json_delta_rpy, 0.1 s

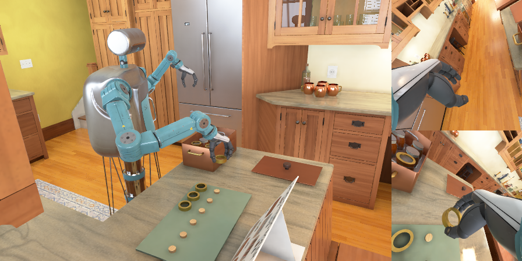R 476 -326 169, -1 -1 -100, 86 51 -1, 48, tips 15 15 124, 24 79 125, 6 78 125. L 326 474 323, 0 0 -100, -99 -15 0, 44, tips 15 -18 124, 24 -76 125, 6 -76 126. Base. Camera 408 -1462 735, -3 93 -36, 100 1 -5

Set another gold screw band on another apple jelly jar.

{"right": {"position": {"x": 0.1, "y": 23.4, "z": 4.1}, "grip": 0.35}, "left": {"grip": 0.46}}
